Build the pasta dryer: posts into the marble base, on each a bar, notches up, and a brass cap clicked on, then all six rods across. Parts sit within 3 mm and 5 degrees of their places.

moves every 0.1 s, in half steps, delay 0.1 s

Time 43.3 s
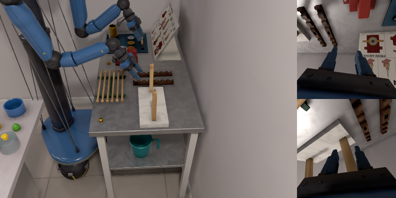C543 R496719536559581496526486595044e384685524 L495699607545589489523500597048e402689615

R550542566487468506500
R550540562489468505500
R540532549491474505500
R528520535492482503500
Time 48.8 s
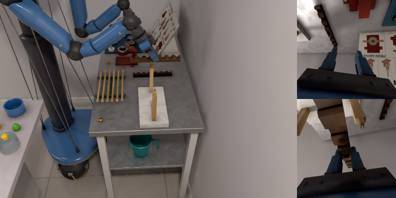C543 R516678512553585503494500600025e416668517 L496699607544589490523500597048e402689615

R499506391
R497512392
R497516392
R497518392
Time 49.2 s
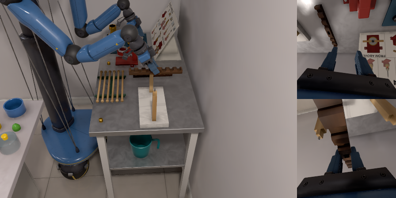C543 R516680488553585503494500600025e416666505 L496699607545589489523500597048e402689615

R497518396
R497516410
R497514430
R499510456
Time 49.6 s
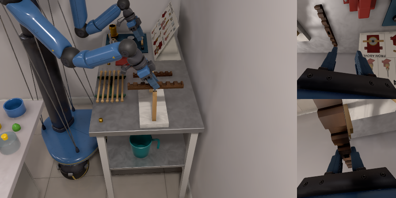C543 R516684467553585503494500600025e416664495 L496699607545589490523500597048e402689615

R500502482 L500500502
hold
hold
hold
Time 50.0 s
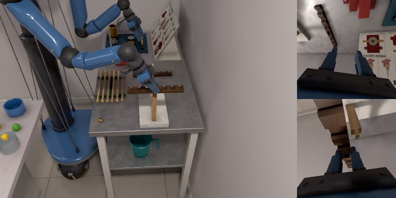C543 R516685463553585503495500600025e416662492 L496699608544589490523500597048e402689615

hold
R498504518
R497508539
R497512545
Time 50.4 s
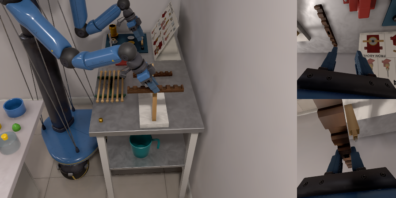C543 R515686466553585503495500600025e416663493 L496699607544589490523500597048e402689615

R499514538
R499520522
R499522506
R498520500502500500500
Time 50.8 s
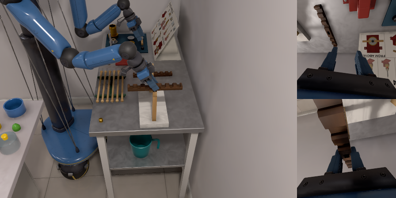C543 R515690472553585503495500600025e414666497 L496699608544589489523500597048e402689615

R500516498
R500518498
R498520500
R498524502
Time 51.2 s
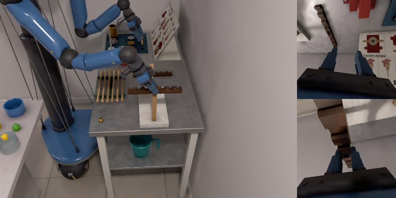C543 R515694472553585503495499600025e413667498 L496699607545589490523500597048e402689615

R500524500
R500516500
hold
hold
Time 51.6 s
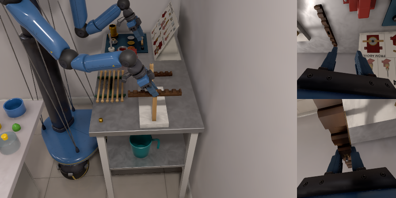C543 R515698472553585503495499600025e412668498 L496699608545589490523500597048e402689615

R500502500500500500516 L508518483500496498496
L518538464500490496500
L526554448501484496500
L531566438501480496500
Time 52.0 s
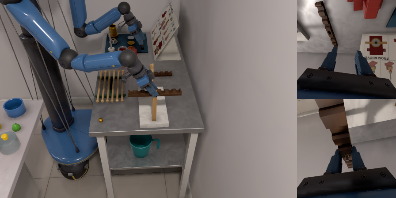C543 R515698472553585503495500600035e412668498 L498705602546588492518500598048e400689616

L534572429499480494500
L534572429497480492500
L534572431499480492500
R498496500 L532568436499482494500
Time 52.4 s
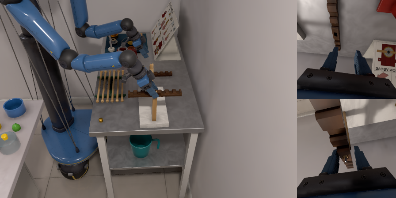C543 R515699472553585503495499600041e412668498 L505721587551586500502499600044e403689616

R488480499 L526554448498486496500
R474462499 L517538462498488496500
R460450499500502500500 L507518479
R445446499500506500500 L501504494
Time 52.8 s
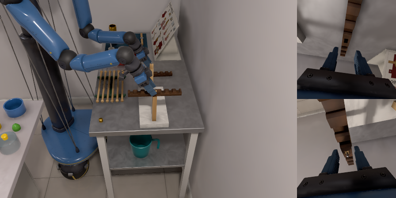C543 R511693472553585503495499600041e410669498 L511732577553585505492500600044e409689613

R424456501498512502500
R407470501499516504500
R399484500499520504500
R399496500500522504500
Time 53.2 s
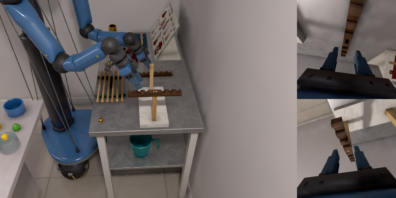C543 R494685472552585497505501600041e402675500 L511732577553585504492500600044e410689613

R400514502500522504500
R403532502502522504500
R411550501502522504500
R419562500502522504500
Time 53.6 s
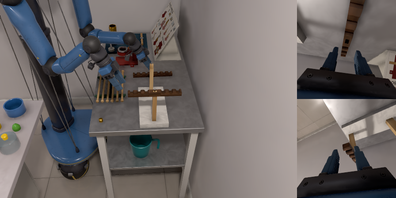C543 R473689472549587490521500598041e387683505 L511732577553585504492500600044e410689613

R421570498503522506500
R425570495500520504500
R427568493500520504500
R431564492500520504500
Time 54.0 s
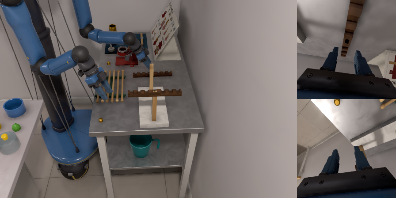C543 R456704471544588483537499593041e369689513 L511732577553585504492500600044e410689613

R445550493500518504500
R461536495500512502500
R479518496
R494506499
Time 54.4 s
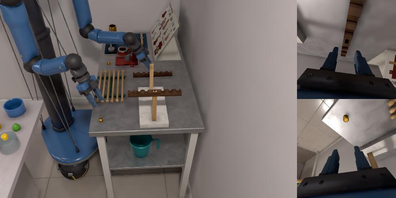C543 R445714470540589479547500588041e357690519 L510732577553585504492500600044e410689613

hold
hold
L502520500
L506542499
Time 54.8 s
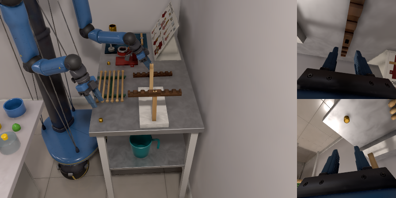C543 R445714470540589479547500588041e356690520 L511732577553584504492500600044e410689613

L514556500
L520558502
L522548501
R500500500 L518532502
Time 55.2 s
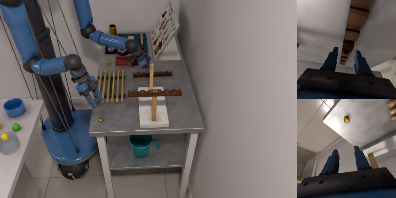C543 R445714470540589479547500588041e356690520 L514744577553585505492500600044e412689612

L510516501
hold
hold
hold
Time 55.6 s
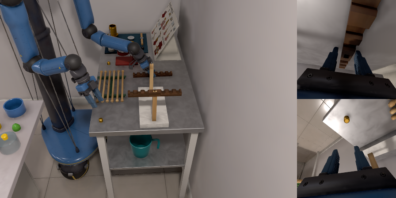C543 R445714470540589479547500588041e356690520 L516748577553585505492500600044e414689611

L500500500500502500460
L500500500500502500460
L500500500500500500460
hold
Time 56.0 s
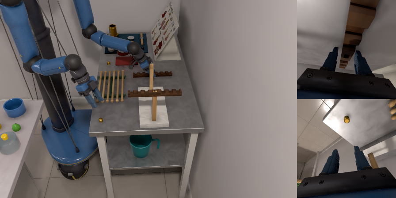C543 R445714470540589479547500588041e356690520 L516748577553585504493500600037e414689611

L500498500500500500470
hold
L500496500
L498476500
L498454496
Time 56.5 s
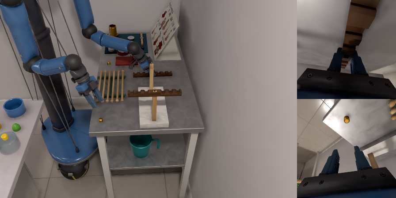C543 R445714470540589479547500588041e356690520 L516747577553585504492500600025e414689611

L498436480
L495422462
L494418450
L493420444
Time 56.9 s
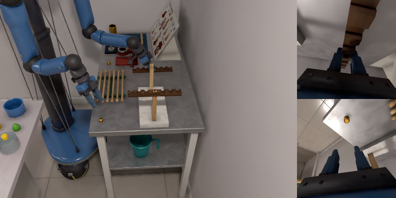C543 R445714470540589479547500588041e356690520 L515734573553584504492500600025e415689610

L495418444
L496418448500502500500
L494416450
L494416450
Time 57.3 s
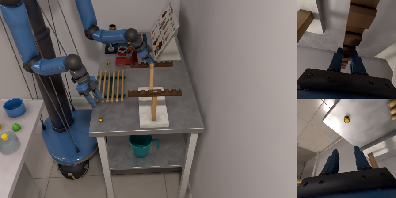C543 R445714470540589479547500588041e356690520 L514716561553584504493500600025e420688605

L494418448
L495420444
L497424442
L495430444500502500500
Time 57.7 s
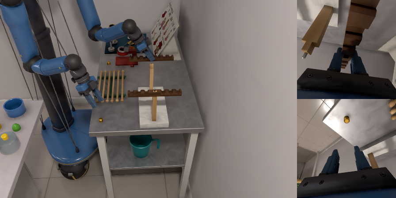C543 R445714470540589479547500588041e356690520 L513698550553584504493500600025e428685595

L497444456
L498462470
L498480484
hold
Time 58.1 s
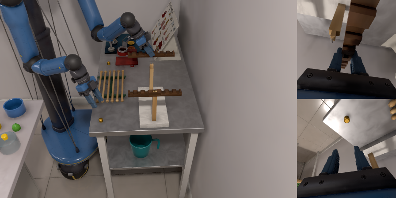C543 R445714470540589479547500588041e356690520 L512686540553584503494500600025e434680586

hold
hold
L502502480
L503506461
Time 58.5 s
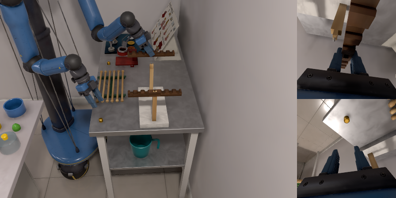C543 R445714470540589479547500588041e356690520 L512685539553584503494500600025e434680585

L505510455
L503516461
L501518478
L501522494
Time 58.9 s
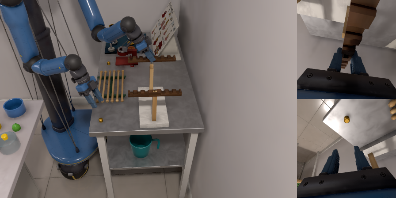C543 R445714470540589479547500588041e356690520 L513688530553584504494500600025e436678581

L500520502
L500516502
L500518500500502500500
L500522500
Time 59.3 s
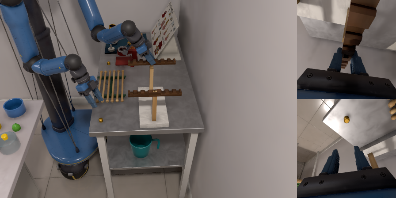C543 R445714470540589479547500588041e356690520 L513693530553584503494500600025e435678582

L498526500
L498524500
L498516500
hold
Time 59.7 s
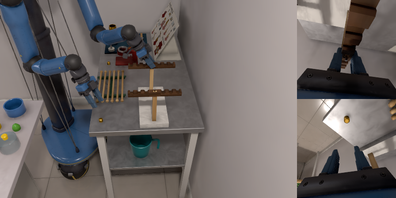C543 R445714470540589479547500588041e356690520 L513698530554584503495500600025e433679583

L500502500
hold
L502502500500500500516
hold
hold
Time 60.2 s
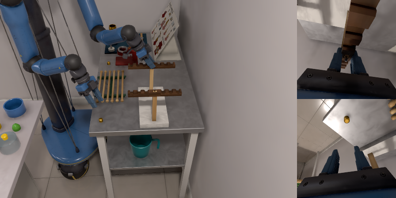C543 R445714470540589479547500588041e356690520 L513698529554584503495500600025e433680584

hold
hold
hold
L498496500
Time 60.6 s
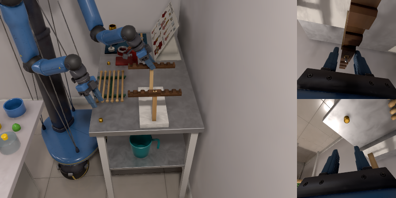C543 R445714470540589479547500588041e356690520 L513699529554584503495500600041e433680584

L486478500
L472460503
L462454517
L452458536
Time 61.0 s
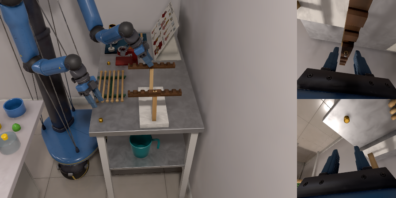C543 R445714470540589479547500588041e356690520 L509693530554584503495500600041e433680583

L447476563498500498500
L446498585
L443512592
L438518588
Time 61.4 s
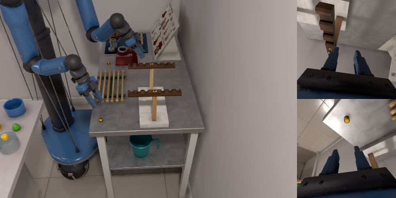C543 R445714470540589479547500588041e356690520 L498689545555584501495501600041e425685592

L434526583500500502500
L429534577500500504500
L426540571503498508500
L423546566505498507500
